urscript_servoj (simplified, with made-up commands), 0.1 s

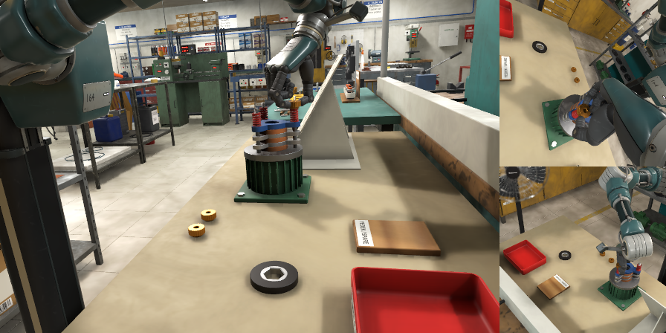R joints 110 11 -117 68 124 -115 -169, 529 -61 168, -1 0 -100, -78 -63 1, 12, tips 17 27 106, 18 64 107, 6 44 74, -10 40 66, -21 39 59. Torso joints 611. Base. Camera 484 -772 264, -6 96 -28, 100 5 -7
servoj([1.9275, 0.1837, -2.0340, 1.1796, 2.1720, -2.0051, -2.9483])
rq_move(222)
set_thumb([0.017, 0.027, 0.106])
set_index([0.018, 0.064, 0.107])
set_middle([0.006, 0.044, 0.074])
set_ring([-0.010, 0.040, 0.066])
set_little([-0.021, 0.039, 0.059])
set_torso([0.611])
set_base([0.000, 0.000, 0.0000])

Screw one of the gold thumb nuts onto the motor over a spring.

servoj([1.9241, 0.1835, -2.0340, 1.1667, 2.1872, -2.0068, -2.9141])
rq_move(255)
set_thumb([0.020, 0.051, 0.095])
set_index([0.023, 0.043, 0.093])
set_middle([0.006, 0.044, 0.071])
set_ring([-0.010, 0.040, 0.063])
set_little([-0.021, 0.039, 0.057])
set_base([0.000, 0.000, -0.0002])
